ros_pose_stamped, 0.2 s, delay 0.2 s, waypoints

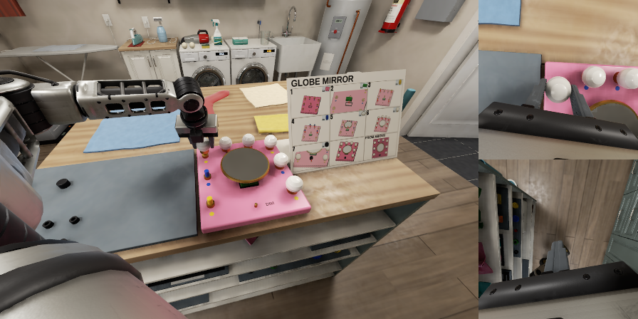R 271 -401 1012, 15 -9 -98, -50 -87 0, 0. L 471 363 985, 29 17 -94, 50 -87 0, 45. Base. Head 28 43. Camera 113 39 1351, 65 34 -68, 47 -88 0
right_pose: {position: {x: 0.2714, y: -0.4006, z: 1.0122}, orientation: {x: 0.963, y: -0.256, z: 0.086, w: 0.022}}
right_gripper: {position: 0.0000}
left_pose: {position: {x: 0.4712, y: 0.3632, z: 0.9846}, orientation: {x: -0.951, y: -0.256, z: -0.167, w: 0.046}}
left_gripper: {position: 0.0454}
base: {forward: 0.0000, left: 0.0000, turn_left: 0.000}
head: {pan: 0.489, tilt: 0.749}

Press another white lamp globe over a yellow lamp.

left_pose: {position: {x: 0.4710, y: 0.3631, z: 0.9710}, orientation: {x: -0.951, y: -0.255, z: -0.167, w: 0.046}}
left_gripper: {position: 0.0354}
base: {forward: 0.0000, left: 0.0000, turn_left: -0.001}
